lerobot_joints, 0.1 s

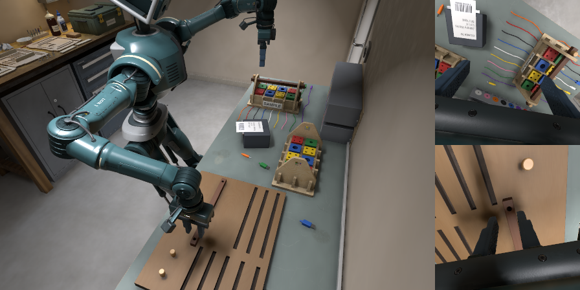R joints 66 102 -84 99 -88 72 101, 295 -569 919, 0 0 -100, -97 24 0, 30. L joints 110 28 -87 88 -72 103 -118, 468 110 1162, 0 0 -100, 0 100 0, 110. Torso joints 426. Base. Camera 438 -974 1599, -12 75 -65, 99 13 -3
{"right_j1.pos": 66.0, "right_j2.pos": 101.8, "right_j3.pos": -84.3, "right_j4.pos": 99.2, "right_j5.pos": -88.0, "right_j6.pos": 71.5, "right_j7.pos": 101.3, "right_grip.pos": 27, "left_j1.pos": 110.1, "left_j2.pos": 28.4, "left_j3.pos": -87.2, "left_j4.pos": 88.1, "left_j5.pos": -72.3, "left_j6.pos": 102.6, "left_j7.pos": -117.8, "left_grip.pos": 100, "t1.pos": 425.7, "forward.pos": 0.0, "left.pos": 0.0, "turn_left.pos": 0.0}

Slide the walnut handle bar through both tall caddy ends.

{"right_j1.pos": 65.0, "right_j2.pos": 101.9, "right_j3.pos": -86.0, "right_j4.pos": 98.1, "right_j5.pos": -87.8, "right_j6.pos": 69.0, "right_j7.pos": 100.1, "right_grip.pos": 27, "left_j1.pos": 110.2, "left_j2.pos": 28.4, "left_j3.pos": -87.2, "left_j4.pos": 88.1, "left_j5.pos": -72.3, "left_j6.pos": 102.7, "left_j7.pos": -117.8, "left_grip.pos": 100, "t1.pos": 425.7, "forward.pos": 0.0, "left.pos": 0.2, "turn_left.pos": 0.0}
